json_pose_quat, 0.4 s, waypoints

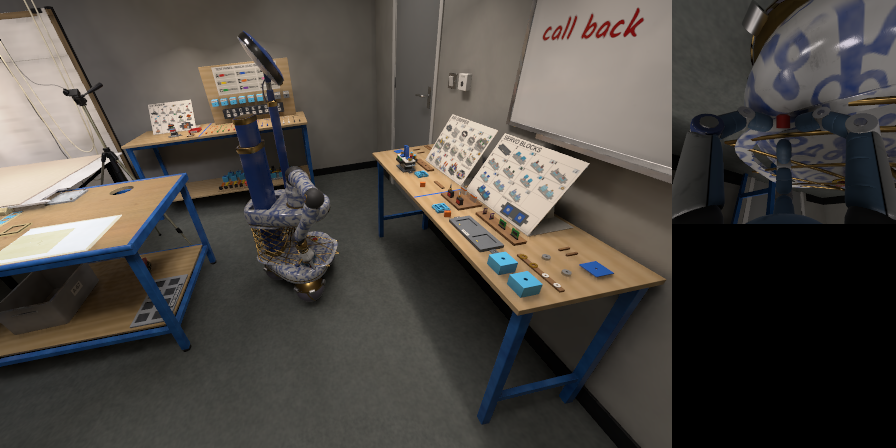R 132 -154 269, 10 24 -97, -65 75 12, 28, tips 0 -22 133, 19 11 133, -19 11 133. Base. Camera 665 -1417 1392, -23 82 -53, 97 21 -9
{"arm": {"position": [0.132, -0.154, 0.269], "rotation": [0.090, -0.338, 0.932, 0.095], "gripper": 0.028, "thumb": [0.000, -0.022, 0.133], "index": [0.019, 0.011, 0.133], "middle": [-0.019, 0.011, 0.133]}, "base": [0.000, 0.000, 0.000]}

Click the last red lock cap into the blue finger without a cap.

{"arm": {"position": [0.131, -0.156, 0.269], "index": [0.019, 0.010, 0.133]}}
